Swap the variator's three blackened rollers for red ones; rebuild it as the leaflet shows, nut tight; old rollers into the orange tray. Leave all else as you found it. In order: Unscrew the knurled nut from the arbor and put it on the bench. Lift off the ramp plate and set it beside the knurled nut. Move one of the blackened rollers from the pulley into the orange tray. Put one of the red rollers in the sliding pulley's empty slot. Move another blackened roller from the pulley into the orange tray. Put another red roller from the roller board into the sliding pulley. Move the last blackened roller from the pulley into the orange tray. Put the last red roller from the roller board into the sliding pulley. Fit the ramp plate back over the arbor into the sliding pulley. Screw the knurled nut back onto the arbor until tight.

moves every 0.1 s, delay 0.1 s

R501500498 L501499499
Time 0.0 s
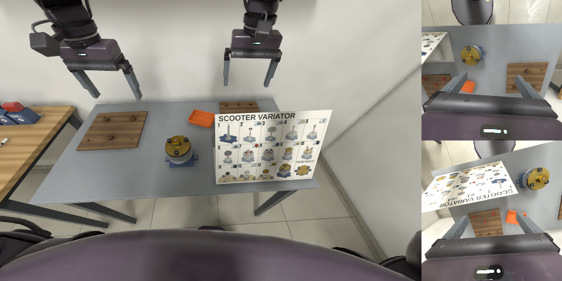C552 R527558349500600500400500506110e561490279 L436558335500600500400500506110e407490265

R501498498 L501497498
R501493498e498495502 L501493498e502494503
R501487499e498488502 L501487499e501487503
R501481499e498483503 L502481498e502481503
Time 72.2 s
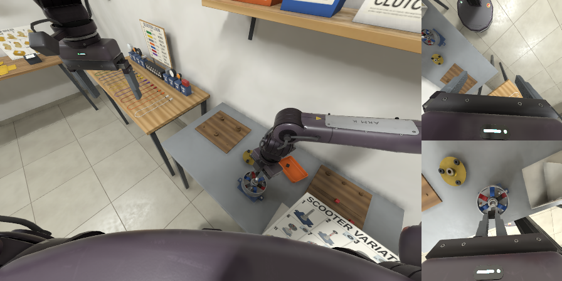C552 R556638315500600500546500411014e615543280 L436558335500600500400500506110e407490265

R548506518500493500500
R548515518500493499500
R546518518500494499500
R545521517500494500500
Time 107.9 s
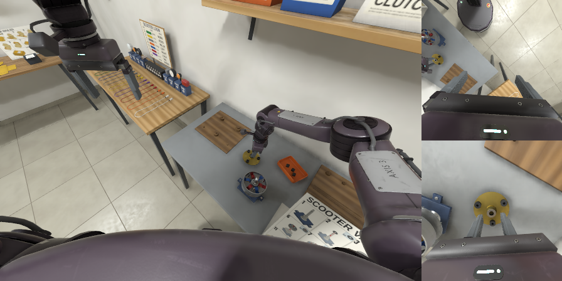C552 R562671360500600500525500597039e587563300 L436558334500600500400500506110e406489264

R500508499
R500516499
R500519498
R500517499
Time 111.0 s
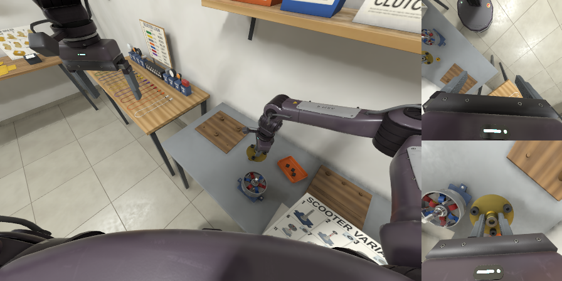C552 R559649344500600501508499600029e603549292 L436558334500600500400500506110e406489264

R492480457499493500500
R492486455500493500500
R491491455500493500500
R492496459499494500500
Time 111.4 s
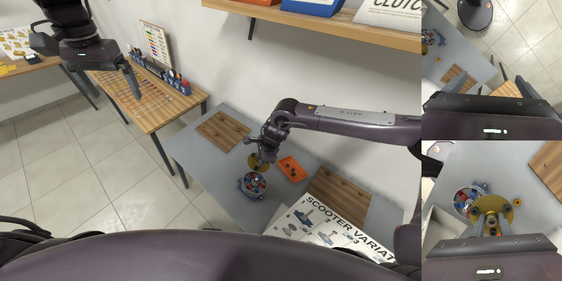C552 R556643328500600501499499600029e609546286 L436558334500600500400500506110e406490264

R493500464499495500500
R495504473499496500500
R497506482500497500500e502501498
R498504491e499499501
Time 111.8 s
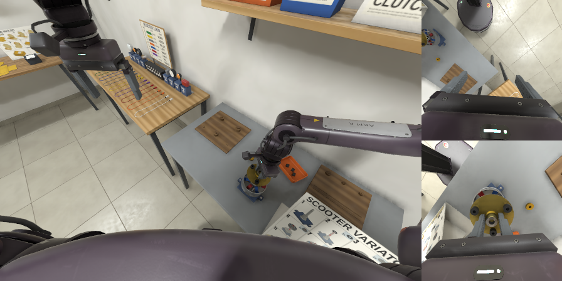C552 R553644314500600500491500600029e613547282 L436558335500600500400500506110e406489265

hold
hold
hold
hold
R500501499
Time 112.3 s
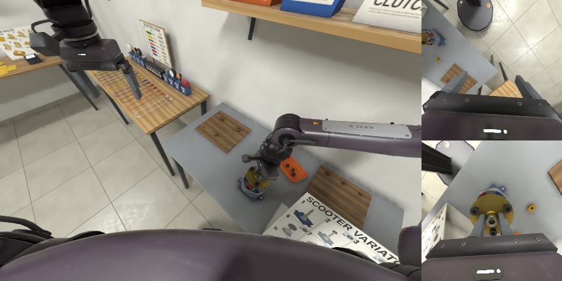C552 R553644313500600500491500600029e613547282 L436558335500600500400500506110e406489264

R500503499
R500504498
R500504498
R500505499
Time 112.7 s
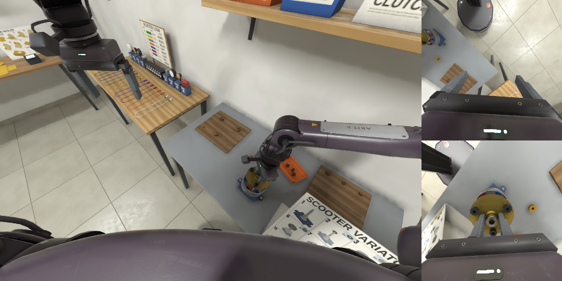C552 R553647313500600500491500600029e613548282 L436558335500600500400500506110e406489264

R500504499
R500504499
R500504499
R500504499
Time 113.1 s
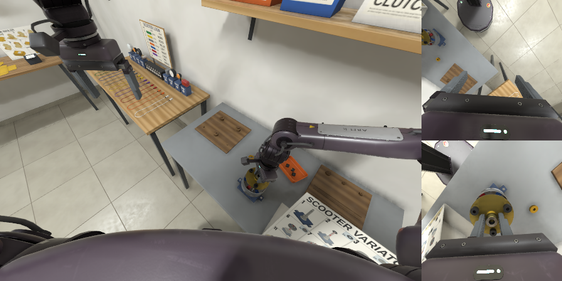C552 R553649313500600500491500600029e613549283 L436558335500600500400500506110e406489264

R500504499
R499504498
R499504498
R500504499
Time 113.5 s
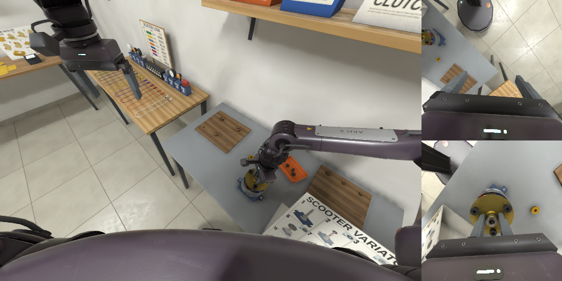C552 R553651313500600501491499600029e612550283 L436558335500600500400500506110e406489264

R500504499
R500504499
R500504499
R500504499
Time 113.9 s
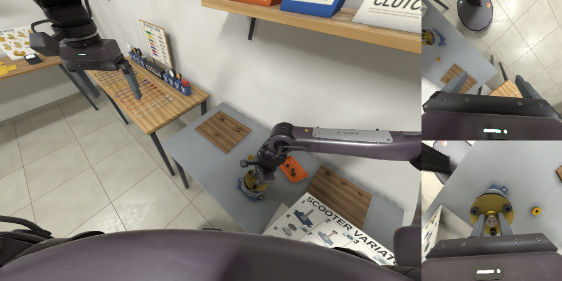C552 R553654313500600500491500600029e612551284 L436558335500600500400500506110e406489264

R500504499
R500504498
R500504498
R500504499
